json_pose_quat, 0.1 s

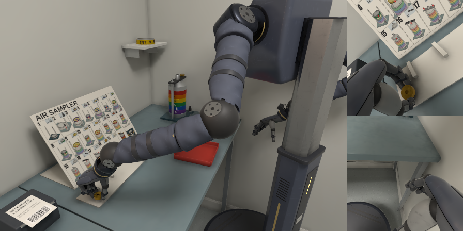R 150 -201 -13, -7 37 -93, 100 -3 -8, 96, tips 15 -12 123, 21 106 124, 4 106 125, -13 107 122, -28 104 102. L 227 667 24, 0 -1 -100, -89 -46 1, 23, tips 15 -27 124, 24 -65 125, 7 -65 125, -9 -40 59, -21 -39 53. Camera -404 827 572, 73 -56 -40, -61 -79 -1
{"right": {"position": [0.150, -0.201, -0.013], "rotation": [0.160, -0.708, -0.679, -0.106], "gripper": 0.096, "thumb": [0.015, -0.012, 0.123], "index": [0.021, 0.106, 0.124], "middle": [0.004, 0.106, 0.125], "ring": [-0.013, 0.107, 0.122], "little": [-0.028, 0.104, 0.102]}, "left": {"position": [0.227, 0.667, 0.024], "rotation": [0.004, 0.854, -0.521, -0.001], "gripper": 0.023, "thumb": [0.015, -0.027, 0.124], "index": [0.024, -0.065, 0.125], "middle": [0.007, -0.065, 0.125], "ring": [-0.009, -0.040, 0.059], "little": [-0.021, -0.039, 0.053]}}

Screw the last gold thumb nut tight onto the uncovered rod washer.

{"left": {"position": [0.233, 0.657, 0.054], "rotation": [0.003, 0.853, -0.522, 0.000], "gripper": 0.008, "thumb": [0.016, -0.039, 0.121], "index": [0.023, -0.059, 0.124], "middle": [0.006, -0.061, 0.124], "ring": [-0.010, -0.041, 0.057]}}
